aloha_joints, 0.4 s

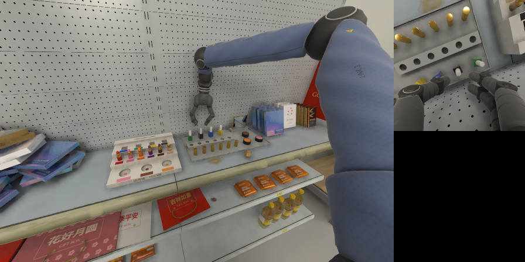R joints 132 34 -128 90 -74 36 74, 835 -287 119, 1 8 -100, 41 91 8, 39, tips 0 -31 177, 15 30 178, -15 30 178. Torso joints 527. Base. Head -18 28. Camera 143 -34 451, 84 -27 -47, -31 -95 0
[2.298, 0.600, -2.236, 1.567, -1.293, 0.620, 1.297, 0.25, 0.000, -0.031, 0.177, 0.015, 0.030, 0.178, -0.015, 0.030, 0.178, 0.527, 0.000, 0.000, 0.000, -0.316, 0.487]

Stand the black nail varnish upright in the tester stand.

[2.285, 0.603, -2.236, 1.566, -1.289, 0.618, 1.294, 0.22, 0.000, -0.026, 0.177, 0.015, 0.025, 0.178, -0.015, 0.025, 0.178, 0.527, 0.000, 0.000, 0.000, -0.315, 0.487]
